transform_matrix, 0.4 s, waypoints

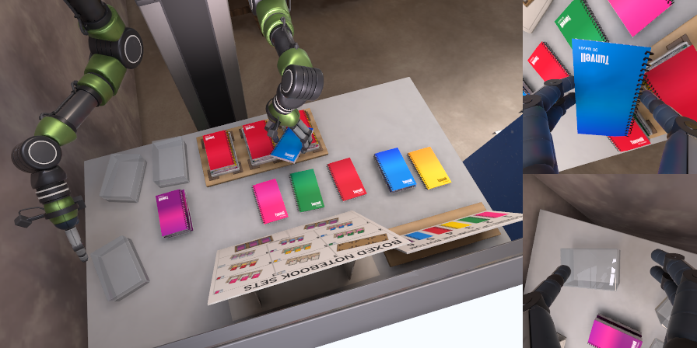R 468 -421 160, 30 -29 -91, -91 -37 -19, 102, tips 0 -60 146, 12 59 147, -12 59 146. L 346 183 119, 26 11 -96, -66 -71 -26, 78, tips 0 47 145, 12 -47 147, -12 -48 147. Base. Camera 755 26 881, -40 6 -91, 27 96 -6
right matrix: 0.285 -0.909 0.305 0.468 -0.881 -0.374 -0.290 -0.421 0.377 -0.186 -0.907 0.160; gripper: 0.102; thumb: 0.000 -0.060 0.146; index: 0.012 0.059 0.147; middle: -0.012 0.059 0.146
left matrix: 0.710 -0.656 0.256 0.346 -0.696 -0.709 0.115 0.183 0.106 -0.260 -0.960 0.119; gripper: 0.078; thumb: 0.000 0.047 0.145; index: 0.012 -0.047 0.147; middle: -0.012 -0.048 0.147
base: 0.000 0.000 0.000

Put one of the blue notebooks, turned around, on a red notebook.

right thumb: 0.000 -0.060 0.145; middle: -0.012 0.060 0.146
left matrix: 0.993 -0.113 0.020 0.283 -0.114 -0.993 0.032 0.117 0.017 -0.034 -0.999 0.111; gripper: 0.063; thumb: 0.000 0.033 0.145; index: 0.012 -0.035 0.147; middle: -0.012 -0.036 0.147
